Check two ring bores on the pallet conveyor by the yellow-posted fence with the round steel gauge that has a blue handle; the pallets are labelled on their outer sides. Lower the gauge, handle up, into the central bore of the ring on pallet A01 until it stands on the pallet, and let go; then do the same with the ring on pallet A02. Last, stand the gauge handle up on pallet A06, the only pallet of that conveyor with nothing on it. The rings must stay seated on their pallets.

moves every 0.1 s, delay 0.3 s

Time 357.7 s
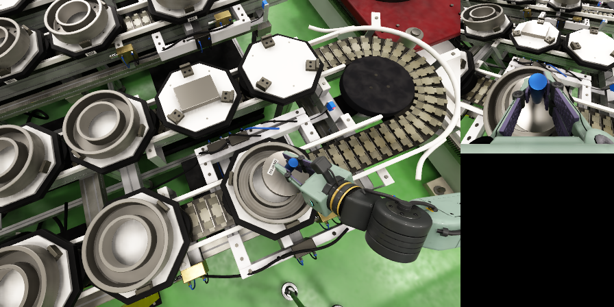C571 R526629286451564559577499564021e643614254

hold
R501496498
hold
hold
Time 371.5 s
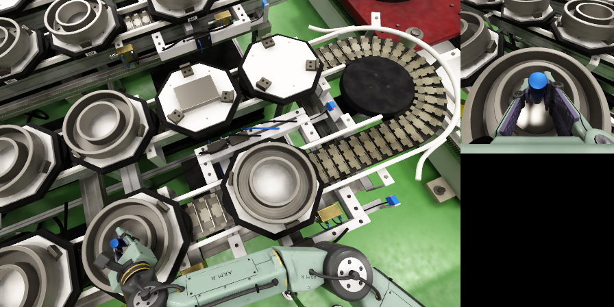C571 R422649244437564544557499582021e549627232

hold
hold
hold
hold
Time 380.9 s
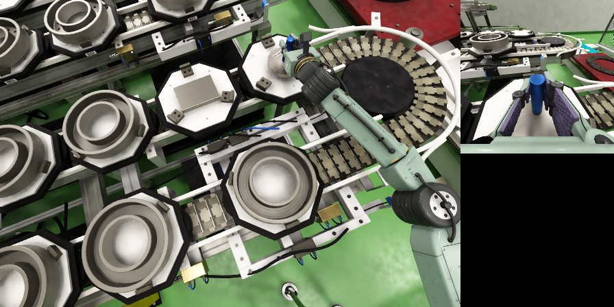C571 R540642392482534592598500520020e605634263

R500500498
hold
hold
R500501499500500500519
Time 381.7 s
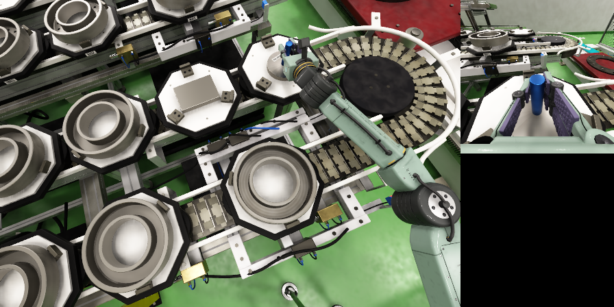C571 R540645391482533592598500520023e606636263

hold
R500501499500500500520
R501498494
R503493488500500500540e519492500
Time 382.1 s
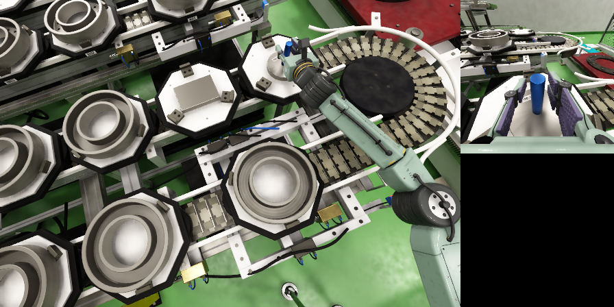C571 R540645391482534592598500520040e606636263

R505485477499500500538
R506479468499500500537
R507472462
R507467463
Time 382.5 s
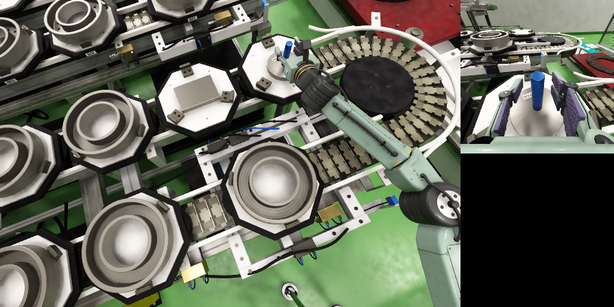C571 R541643388482533592598500519057e610635264

R506469468
R504472472
R503480481
R502488488
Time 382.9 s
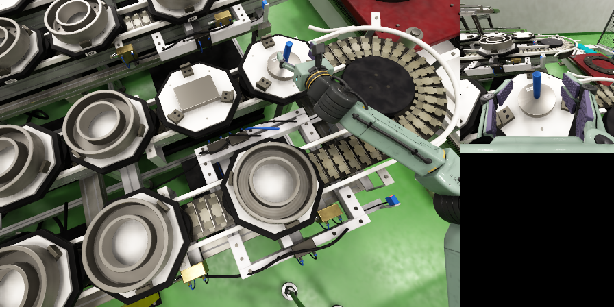C571 R544632373482534592598500520090e624628262

R501495495
hold
hold
hold
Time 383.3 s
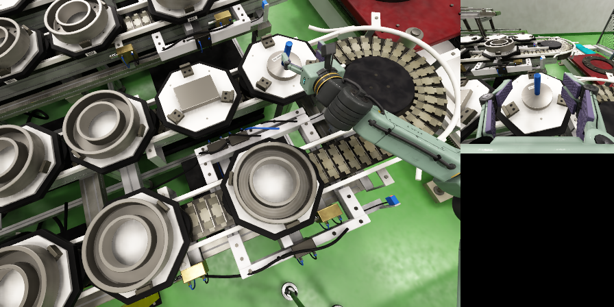C571 R545625365481534592598500520090e630623260

hold
hold
hold
R500502501
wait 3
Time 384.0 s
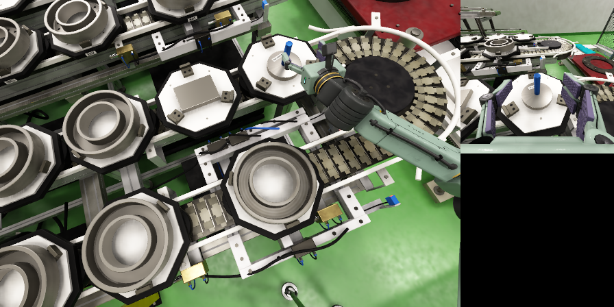C571 R545624366482534592598500520090e630623260

hold
hold
hold
hold
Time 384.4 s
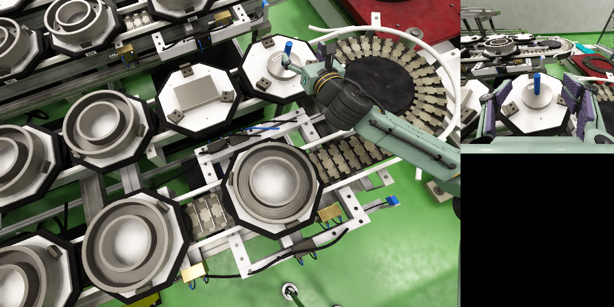C571 R545625366482534592598500520090e630623260

hold
hold
hold
hold
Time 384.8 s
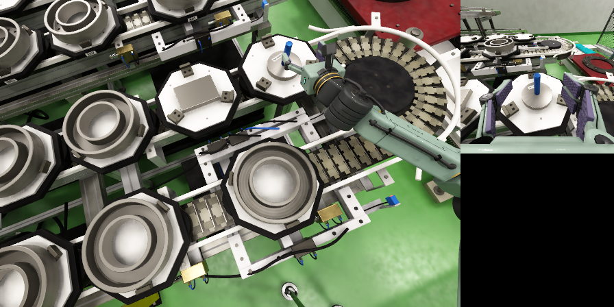C571 R545625366482534592598500520090e630623260

hold
hold
hold
hold
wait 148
done
